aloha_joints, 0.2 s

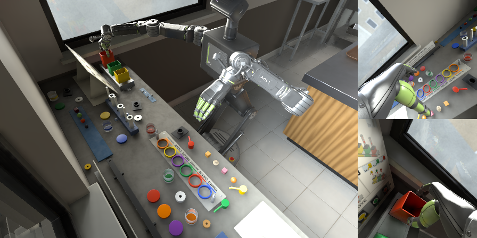R joints 93 53 -97 33 60 -77 70, 534 -682 145, -2 1 -100, 6 -100 -1, 53, tips 16 10 124, 24 78 125, 6 78 125, -10 43 56, -22 42 50. L joints 120 73 -82 114 89 -92 40, 423 327 349, 0 0 -100, -100 1 0, 96, tips 15 12 123, 21 -106 124, 4 -106 125, -13 -107 122, -28 -104 102. Torso joints 458. Base. Camera 868 788 962, -38 -57 -73, -84 55 1
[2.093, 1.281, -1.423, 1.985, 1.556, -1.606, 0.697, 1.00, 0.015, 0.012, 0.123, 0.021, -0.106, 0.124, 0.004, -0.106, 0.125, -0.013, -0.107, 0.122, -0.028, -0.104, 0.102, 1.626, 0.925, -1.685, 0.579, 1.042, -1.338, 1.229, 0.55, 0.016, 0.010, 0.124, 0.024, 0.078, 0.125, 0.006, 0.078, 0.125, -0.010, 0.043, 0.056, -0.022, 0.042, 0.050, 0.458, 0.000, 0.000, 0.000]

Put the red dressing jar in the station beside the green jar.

[2.093, 1.281, -1.423, 1.985, 1.555, -1.606, 0.697, 1.00, 0.015, 0.012, 0.123, 0.021, -0.106, 0.124, 0.004, -0.106, 0.125, -0.013, -0.107, 0.122, -0.028, -0.104, 0.102, 1.618, 0.928, -1.683, 0.583, 1.042, -1.334, 1.235, 0.39, 0.016, 0.032, 0.122, 0.023, 0.066, 0.123, 0.006, 0.068, 0.122, -0.010, 0.044, 0.056, -0.022, 0.042, 0.050, 0.458, 0.000, 0.000, 0.000]
